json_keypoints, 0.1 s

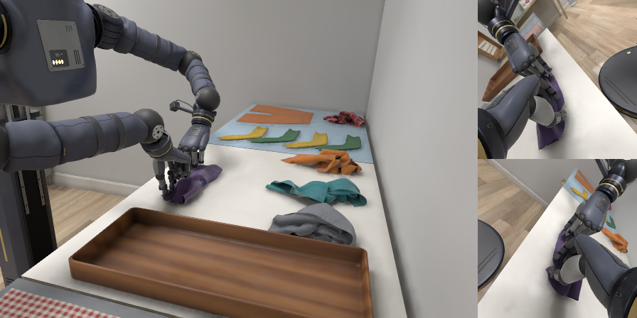R 390 2 15, 0 3 -100, 3 100 3, 9, tips 15 29 124, 16 64 124, 7 43 73, -10 41 65, -21 39 59. L 392 122 15, 0 -3 -100, 2 100 -3, 15, tips 15 -26 124, 16 -67 125, 6 -43 74, -10 -40 65, -21 -39 59. Base. Camera 781 -744 401, -25 91 -34, 96 28 4
{"right": {"points": [389.4, -1.2, 135.2, 389.3, -12.4, 14.9, 390.2, 16.7, 15.7], "thumb": [15.1, 29.4, 123.9], "index": [15.9, 63.9, 124.5], "middle": [6.6, 43.2, 73.2], "ring": [-9.5, 40.6, 65.4], "little": [-21.1, 39.2, 59.0]}, "left": {"points": [391.2, 125.9, 135.1, 392.0, 139.8, 14.7, 391.4, 105.2, 15.7], "thumb": [14.9, -25.6, 124.0], "index": [15.5, -67.0, 124.6], "middle": [6.3, -43.4, 73.7], "ring": [-9.6, -39.9, 65.5], "little": [-21.4, -39.1, 59.1]}, "base": [0.0, 0.0, 0.000]}

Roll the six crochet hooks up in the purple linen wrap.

{"right": {"points": [389.7, -1.1, 132.4, 389.4, -12.6, 12.0, 390.3, 17.5, 12.9], "thumb": [15.2, 27.3, 124.3], "index": [14.6, 66.2, 125.1], "middle": [6.6, 44.0, 74.4], "ring": [-10.5, 40.6, 65.9], "little": [-21.2, 39.2, 59.8]}, "left": {"points": [391.4, 126.4, 132.3, 391.9, 132.5, 12.0, 391.6, 112.5, 12.7], "thumb": [16.7, -42.1, 120.2], "index": [17.5, -52.4, 120.9], "middle": [6.3, -43.4, 71.2], "ring": [-9.6, -39.9, 62.9], "little": [-20.8, -39.1, 56.5]}}
